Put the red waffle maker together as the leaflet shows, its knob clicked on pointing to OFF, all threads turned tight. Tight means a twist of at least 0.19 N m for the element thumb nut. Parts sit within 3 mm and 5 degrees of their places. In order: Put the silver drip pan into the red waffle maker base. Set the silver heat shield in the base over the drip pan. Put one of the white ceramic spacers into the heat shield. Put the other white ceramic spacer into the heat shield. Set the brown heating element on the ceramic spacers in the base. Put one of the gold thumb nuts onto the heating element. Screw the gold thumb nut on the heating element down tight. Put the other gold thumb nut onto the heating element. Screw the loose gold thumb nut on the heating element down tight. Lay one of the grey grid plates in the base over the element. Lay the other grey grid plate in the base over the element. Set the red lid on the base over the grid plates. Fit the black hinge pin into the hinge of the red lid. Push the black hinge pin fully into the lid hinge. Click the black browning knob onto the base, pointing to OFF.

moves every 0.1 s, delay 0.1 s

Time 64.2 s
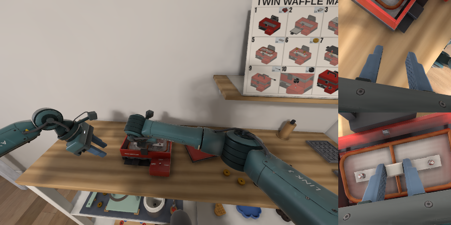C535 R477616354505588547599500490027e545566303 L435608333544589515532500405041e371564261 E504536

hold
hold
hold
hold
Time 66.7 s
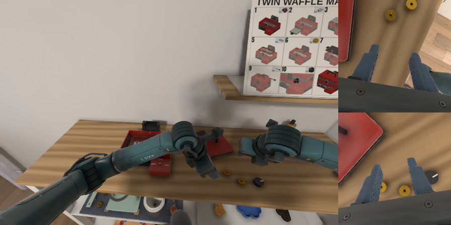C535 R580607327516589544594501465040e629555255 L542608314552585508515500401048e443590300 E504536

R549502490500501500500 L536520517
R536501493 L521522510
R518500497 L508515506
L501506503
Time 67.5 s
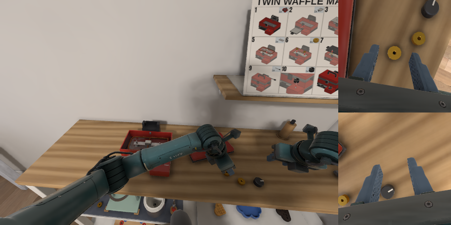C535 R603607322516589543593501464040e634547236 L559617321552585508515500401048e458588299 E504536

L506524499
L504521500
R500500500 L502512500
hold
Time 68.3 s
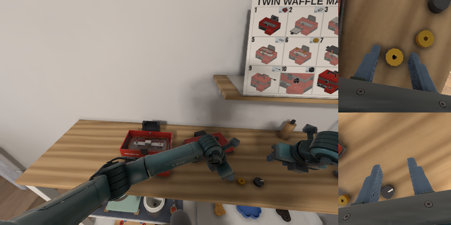C535 R603607322516589543593500464040e634547236 L561628321553585508515500401040e460591297 E504536

L500500500500500500464
hold
hold
L500498500
L497486499e499499501
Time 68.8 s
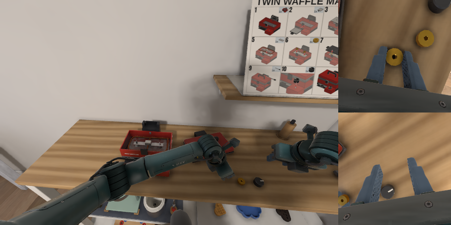C535 R603607322516589543593500464040e634547236 L561628321553585508515500401024e460591297 E504536

L493472498
L480465493500499500500
L466464488
L456465486500497501500
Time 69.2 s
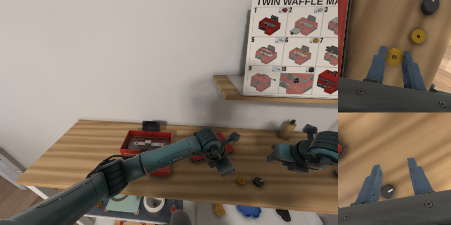C535 R603608322516589543593501464040e634547236 L557618319553585508515500401024e456590299 E504536

L453467487499495502500
L452469491499493502500e467498502
L449472495499490502500e468498500
L446476499499485503500e467497499
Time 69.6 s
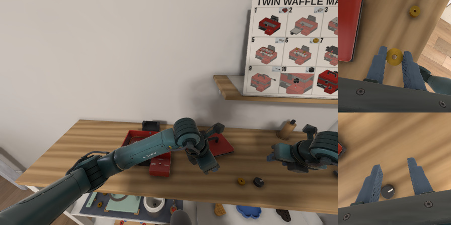C535 R603608322516589543593501464040e634547236 L537603315551585512523500403024e441589301 E504536

L444480505499481503500
L444486512500477502500
L444491517500475502500e460492495
L445496523501476501500e455487493
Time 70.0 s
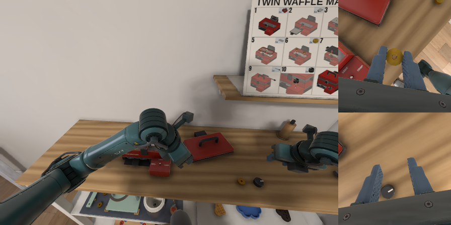C535 R603608322516589543593501464040e634547236 L513595317543587525549501413024e426588299 E504536

L446501528501479500500
L449507532501483499500
L452511534502487499500
L455514536502491499500
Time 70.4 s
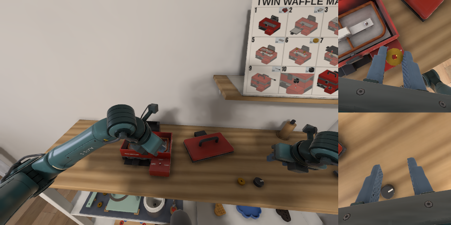C535 R603607322516589543593501464040e634547236 L490595329534586538573501432024e407584294 E504536

L458516537501494499500
L460518538501496499500
L464520536501497500500
L473522527
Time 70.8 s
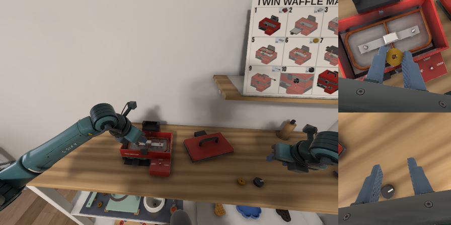C535 R603607322516589543593501464040e634547236 L471602345531585542580501440024e394582285 E504536

L484520516501499500500
L493512507
hold
hold
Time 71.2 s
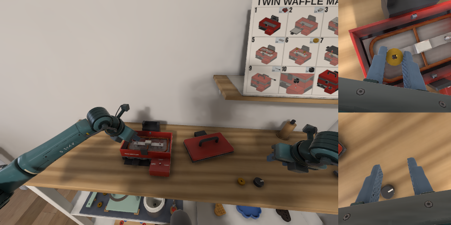C535 R603607322516589543593500464040e634547236 L463610354530585543581501441024e391582282 E504536

L501500499
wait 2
L500501500
L501503500500500499500
L501505499
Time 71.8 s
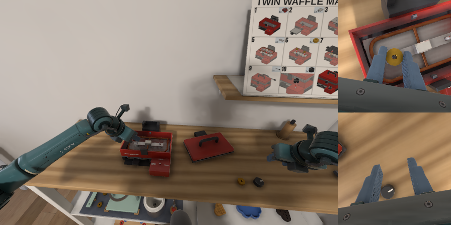C535 R603607322516589543593500464040e634547236 L463610354530585543581501441024e391582282 E504536

L501506499500500499500
L501506500500500499500
L500505500
L500506500
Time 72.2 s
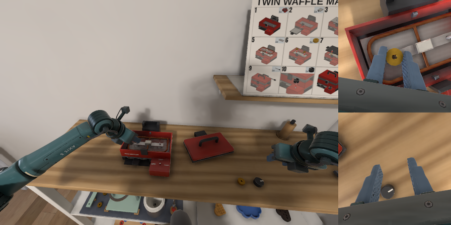C535 R603607322516589543593500464040e634547236 L463613354531585543581500441024e391583280 E504536

L500506500
L500506500
L500505500
L500505500
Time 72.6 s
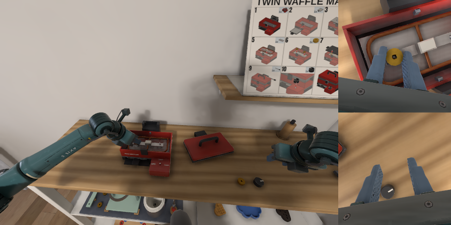C535 R603607322516589543593500464040e634547236 L463615354531584543581500441025e391584280 E504536

L500500500500500500500
hold
hold
hold
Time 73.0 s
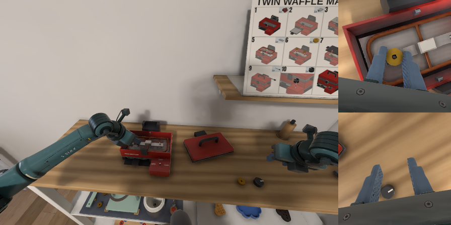C535 R603608322516589543593500464040e634547236 L463615353532584544581500442024e391584279 E504536

hold
hold
L500500500500500500511
hold
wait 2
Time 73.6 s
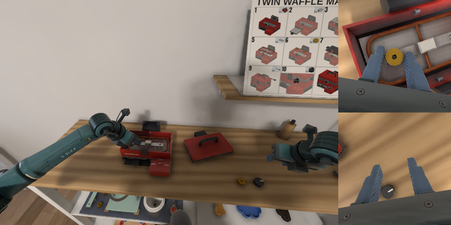C535 R603607322516589543593500464040e634547236 L463615354532584544581500442036e391584280 E504536

L500500500
L500501500494500504500
L500503499486500510500
L501503499481500513500
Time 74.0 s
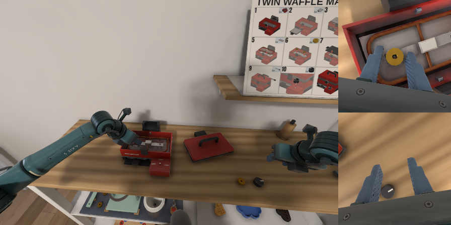C535 R603607322516589543593500464040e634547236 L463615354528588538581500442035e392584281 E504536

L500502499480500514500
L499501498478488512500
L499501497477468510500e533490529
L500500498483455506500e520484522
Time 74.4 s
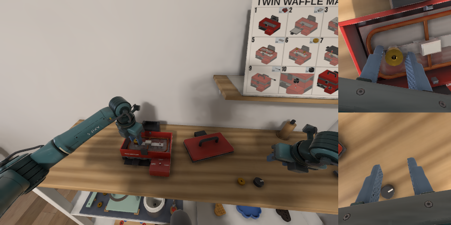C535 R603607322516589543593500464040e634547236 L463616353507599510589498454035e405580295 E504536

L500500499492451503500
L499500500498450501500e501496503
L500501500499450500500e497497500
L500500501500451499500
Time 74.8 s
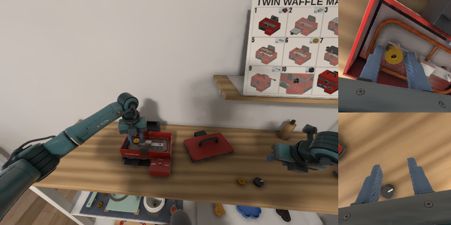C535 R603608322516589543593500464040e634547236 L463616353500600500597500526035e410576301 E504536

L500500500500451499500e498500499
L500500499499451500500
L500499500499451500500
L501500500499451500500e500499500
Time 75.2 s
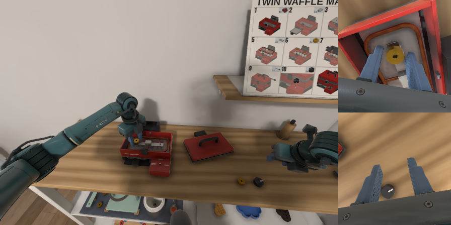C535 R603607322516589543593500464040e634547236 L463616352501600500554500584035e409576300 E504536

L500500500500451500500
L499500501500451500500
L500501500499451500500
L500500500499464500500
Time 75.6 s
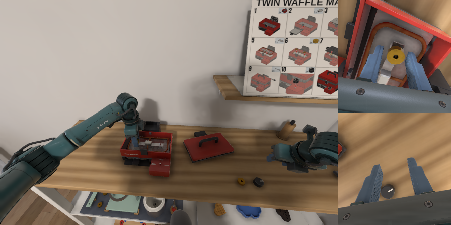C535 R603608322516589543593500464040e634547236 L463616353501600501482499598035e410578300 E504536

L500500500500484500500
L500500500500496500500
hold
L500500500500500500487
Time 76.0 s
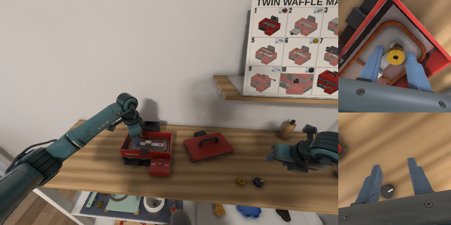C535 R603608322516589543593500464040e634547236 L463616353501600501459500591035e411580299 E504536

hold
hold
hold
L501500499500501500500
L501500499500516500500
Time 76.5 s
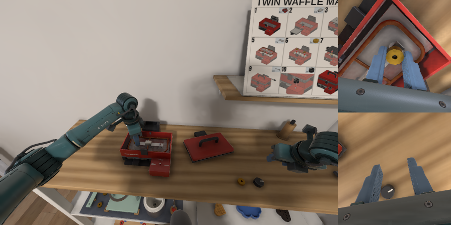C535 R603608322516589543593500464040e634547236 L463616353501600501459499591025e411579299 E504536

L501500499500539500500
L500500499500554500500
L500500500500558500500
L500500500501558501500
